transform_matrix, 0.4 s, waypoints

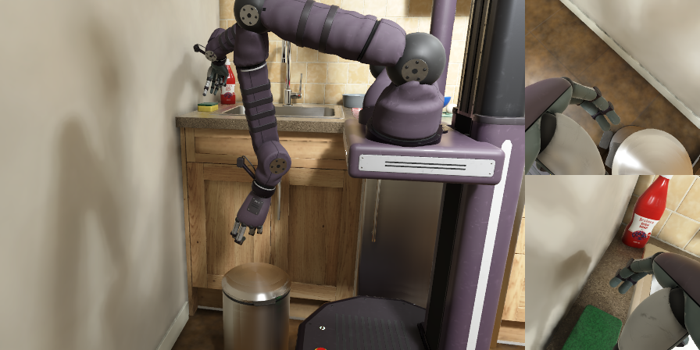R 755 -587 987, 30 -1 -95, 1 -100 1, 114, tips 15 -23 138, 24 108 141, 6 107 141, -9 33 70, -22 32 63. L 452 31 648, 15 -68 -72, -36 -71 60, 69, tips 15 0 140, 24 -84 141, 6 -84 140, -9 -32 70, -22 -32 62. Camera 229 1070 1098, 16 -95 -27, -98 -17 1
right matrix: 0.953 0.008 0.304 0.755 0.010 -1.000 -0.006 -0.587 0.304 0.009 -0.953 0.987; gripper: 0.114; thumb: 0.015 -0.023 0.138; index: 0.024 0.108 0.141; middle: 0.006 0.107 0.141; ring: -0.009 0.033 0.070; little: -0.022 0.032 0.063
left matrix: 0.921 -0.361 0.146 0.452 -0.172 -0.715 -0.678 0.031 0.349 0.599 -0.721 0.648; gripper: 0.069; thumb: 0.015 0.000 0.140; index: 0.024 -0.084 0.141; middle: 0.006 -0.084 0.140; ring: -0.009 -0.032 0.070; little: -0.022 -0.032 0.062

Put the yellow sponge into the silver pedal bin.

right matrix: 0.948 0.008 0.318 0.752 0.006 -1.000 0.006 -0.580 0.318 -0.004 -0.948 0.959; index: 0.024 0.107 0.141
left matrix: 0.952 -0.279 0.129 0.443 -0.103 -0.687 -0.720 0.022 0.290 0.671 -0.682 0.616; index: 0.023 -0.085 0.141; ring: -0.009 -0.032 0.071
